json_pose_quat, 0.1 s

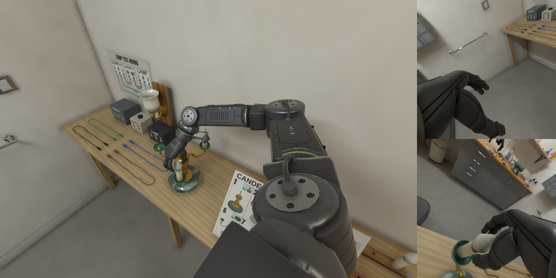R 470 -353 1065, 0 -2 -100, 25 97 -2, 38, tips 12 14 104, 20 65 106, 5 65 105, -8 33 55, -18 33 49. L 403 300 1098, 0 -27 -96, -100 -1 0, 65, tips 13 -1 104, 20 -78 106, 5 -78 105, -8 -34 55, -18 -33 50. Base. Head -53 41. Camera 104 -67 1595, 45 -60 -66, -79 -61 0
{"right": {"position": [0.470, -0.353, 1.065], "rotation": [0.003, 0.128, 0.992, -0.011], "gripper": 0.038, "thumb": [0.012, 0.014, 0.104], "index": [0.020, 0.065, 0.106], "middle": [0.005, 0.065, 0.105], "ring": [-0.008, 0.033, 0.055], "little": [-0.018, 0.033, 0.049]}, "left": {"position": [0.403, 0.300, 1.098], "rotation": [0.098, 0.705, -0.695, 0.098], "gripper": 0.065, "thumb": [0.013, -0.001, 0.104], "index": [0.020, -0.078, 0.106], "middle": [0.005, -0.078, 0.105], "ring": [-0.008, -0.034, 0.055], "little": [-0.018, -0.033, 0.050]}, "base": [0.000, 0.000, 0.000], "head": [-0.919, 0.721]}

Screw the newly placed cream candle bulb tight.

{"right": {"position": [0.470, -0.353, 1.066], "rotation": [0.003, 0.035, 0.999, -0.009], "gripper": 0.039, "middle": [0.005, 0.064, 0.105], "ring": [-0.008, 0.033, 0.056], "little": [-0.018, 0.033, 0.050]}, "left": {"thumb": [0.013, -0.001, 0.105], "index": [0.020, -0.077, 0.105], "ring": [-0.009, -0.034, 0.055], "little": [-0.017, -0.033, 0.050]}}
